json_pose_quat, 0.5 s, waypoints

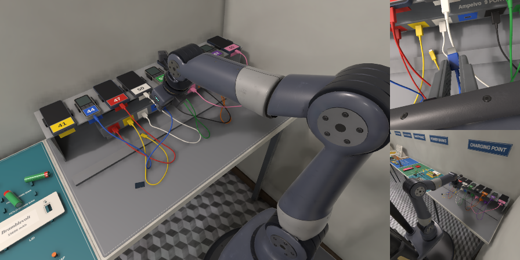R 537 33 135, 52 5 -86, 11 -99 0, 15. Base. Camera 59 309 597, 52 -44 -73, -66 -75 -2
{"arm": {"position": [0.537, 0.033, 0.135], "rotation": [0.012, -0.962, -0.053, -0.269], "gripper": 0.015}, "base": [0.000, 0.000, 0.000]}

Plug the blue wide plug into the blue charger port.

{"arm": {"position": [0.580, 0.005, 0.082], "rotation": [-0.005, -0.963, 0.004, -0.268], "gripper": 0.000}}
